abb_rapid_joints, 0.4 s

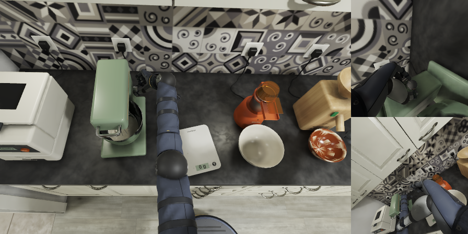R joints 110 44 -39 140 -99 89 -24, 332 -43 598, 29 93 -23, 93 -33 -15, 96, tips 15 -12 123, 21 106 124, 4 106 125, -13 107 122, -28 104 102. L joints 70 6 -6 21 -30 -59 -21, 772 408 145, -10 76 -64, -96 9 26, 20, tips 18 -22 125, 15 -70 125, 6 -45 63, -10 -43 56, -22 -42 51. Torso joints 828. Camera 258 268 895, 45 -4 -89, 0 -100 4
T_ROB_R: MoveAbsJ [109.8,44.3,-39.1,140.5,-98.7,89.2,-24.5], vmax, fine, tool0;
T_ROB_R: g_MoveTo 96.0;
T_ROB_R: Set_thumb [14.9,-12.0,123.1];
T_ROB_R: Set_index [21.1,105.6,124.2];
T_ROB_R: Set_middle [3.9,106.3,125.3];
T_ROB_R: Set_ring [-12.5,106.7,121.6];
T_ROB_R: Set_little [-28.1,104.4,102.2];
T_ROB_L: MoveAbsJ [70.1,6.1,-6.5,21.0,-29.8,-59.0,-20.6], vmax, fine, tool0;
T_ROB_L: g_MoveTo 20.2;
T_ROB_L: Set_thumb [18.2,-22.1,124.5];
T_ROB_L: Set_index [14.7,-69.9,125.3];
T_ROB_L: Set_middle [6.5,-44.7,63.2];
T_ROB_L: Set_ring [-10.4,-42.6,56.0];
T_ROB_L: Set_little [-22.0,-42.0,51.0];
Set_torso [828.3];

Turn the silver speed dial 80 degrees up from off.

T_ROB_R: MoveAbsJ [109.8,44.4,-39.0,140.5,-98.6,89.2,-24.5], vmax, fine, tool0;
T_ROB_L: MoveAbsJ [68.1,3.9,-6.9,27.3,-30.2,-64.3,-20.9], vmax, fine, tool0;
T_ROB_L: g_MoveTo 36.0;
T_ROB_L: Set_thumb [15.1,-11.1,124.5];
T_ROB_L: Set_index [14.7,-81.9,125.3];
T_ROB_L: Set_middle [6.5,-43.3,71.7];
T_ROB_L: Set_ring [-10.3,-40.4,64.3];
T_ROB_L: Set_little [-22.0,-40.5,56.2];
